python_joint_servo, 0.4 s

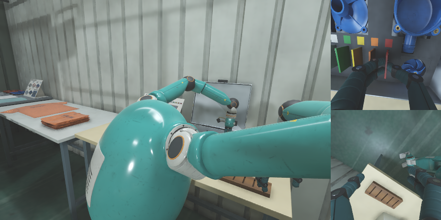R joints -15 118 47 129 -65 81 68, 329 -303 153, -1 0 -100, -96 28 1, 96, tips 0 -57 146, 12 56 147, -12 56 147. L joints 125 51 -121 75 -52 66 70, 577 196 55, -7 -3 -100, 80 59 -7, 0, tips 0 9 145, 12 -6 147, -12 -7 146. Torso joints 436. Base. Camera -191 -605 511, 37 89 -25, 92 -38 1
right.servo_j([-0.270, 2.062, 0.813, 2.256, -1.130, 1.413, 1.189])
right.gripper.move(0.096)
right.move_thumb(0.000, -0.057, 0.146)
right.move_index(0.012, 0.056, 0.147)
right.move_middle(-0.012, 0.056, 0.147)
left.servo_j([2.182, 0.890, -2.108, 1.305, -0.914, 1.158, 1.215])
left.gripper.move(0.000)
left.move_thumb(0.000, 0.009, 0.145)
left.move_index(0.012, -0.006, 0.147)
left.move_middle(-0.012, -0.007, 0.146)
torso.move(0.436)
base.move(0.000, 0.000, 0.000)

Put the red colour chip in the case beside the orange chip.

right.move_thumb(0.000, -0.058, 0.146)
right.move_index(0.012, 0.057, 0.146)
right.move_middle(-0.012, 0.056, 0.146)
left.servo_j([2.175, 0.864, -2.110, 1.272, -0.909, 1.186, 1.212])
left.move_thumb(0.000, -0.001, 0.141)
left.move_index(0.012, 0.003, 0.143)
left.move_middle(-0.012, 0.001, 0.143)
